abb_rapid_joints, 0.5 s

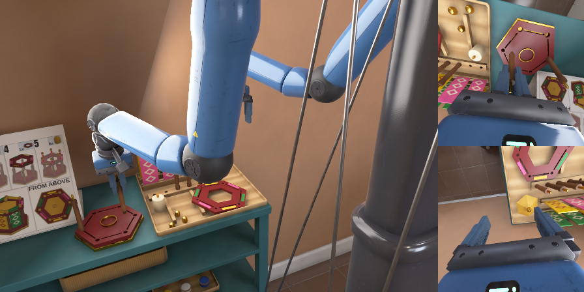R joints -22 26 78 0 -104 22, 554 -24 1004, 0 0 -100, 0 100 0, 94. L joints 28 4 96 5 -91 -31, 456 391 933, 17 -2 -98, 6 100 -1, 14. Torso joints 832. Base. Camera -410 458 1450, 82 -36 -44, -42 -91 -5
T_ROB_R: MoveAbsJ [-22.1,26.3,77.6,0.0,-103.9,22.1], vmax, fine, tool0;
T_ROB_R: g_MoveTo 94.0;
T_ROB_L: MoveAbsJ [28.0,3.9,95.8,5.5,-91.2,-30.6], vmax, fine, tool0;
T_ROB_L: g_MoveTo 13.7;
Set_torso [831.7];
Set_base [0.0,0.0,0.0];

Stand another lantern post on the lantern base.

T_ROB_L: MoveAbsJ [41.0,4.7,92.9,6.9,-90.5,-43.7], vmax, fine, tool0;
T_ROB_L: g_MoveTo 0.0;
Set_base [0.0,0.1,0.0];
